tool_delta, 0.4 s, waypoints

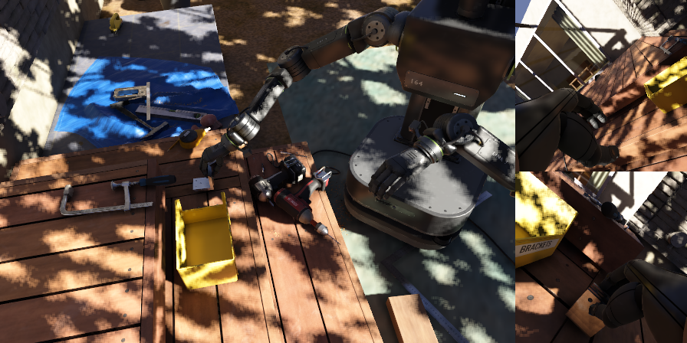R -211 925 855, -23 96 -17, -93 -27 -25, 4, tips 14 32 103, 19 50 105, 5 48 105, -10 46 102, -23 47 92. L 240 675 558, -40 89 -21, 79 45 42, 35, tips 13 -16 104, 18 -63 106, 3 -63 105, -10 -63 102, -23 -65 92. Camera 1135, -4 73 68, 100 6 0

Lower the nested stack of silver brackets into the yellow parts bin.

R537533404502506479496t499535479i497478488m499487493r501494498l500500500 L500500500500500500499t500500500m500500500r500500500l500500500
